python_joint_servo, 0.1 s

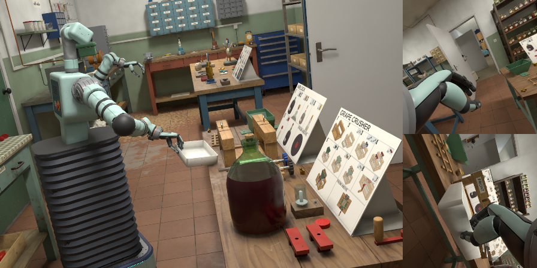R joints 13 70 -47 132 25 -112 116, 372 -383 820, 14 -47 -87, 91 -27 30, 0, tips 12 29 104, 19 39 105, 6 42 105. L joints 25 59 20 119 98 -88 53, 489 323 1121, 31 -40 -86, -92 8 -37, 19, tips 13 -23 105, 20 -55 105, 5 -55 105. Torso joints 245. Base. Camera -321 -2102 1409, 41 87 -27, 87 -46 -15
right.servo_j([0.221, 1.214, -0.821, 2.303, 0.431, -1.950, 2.020])
right.gripper.move(0.000)
right.move_thumb(0.012, 0.029, 0.104)
right.move_index(0.019, 0.039, 0.105)
right.move_middle(0.006, 0.042, 0.105)
left.servo_j([0.439, 1.036, 0.349, 2.085, 1.710, -1.531, 0.932])
left.gripper.move(0.019)
left.move_thumb(0.013, -0.023, 0.105)
left.move_index(0.020, -0.055, 0.105)
left.move_middle(0.005, -0.055, 0.105)
torso.move(0.245)
base.move(0.000, 0.000, 0.000)

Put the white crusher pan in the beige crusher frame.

right.servo_j([0.214, 1.144, -0.800, 2.277, 0.431, -2.061, 2.046])
right.move_thumb(0.021, 0.051, 0.095)
right.move_index(0.018, 0.034, 0.102)
right.move_middle(0.003, 0.026, 0.094)
left.servo_j([0.438, 1.036, 0.349, 2.085, 1.710, -1.531, 0.931])
left.move_index(0.020, -0.055, 0.106)
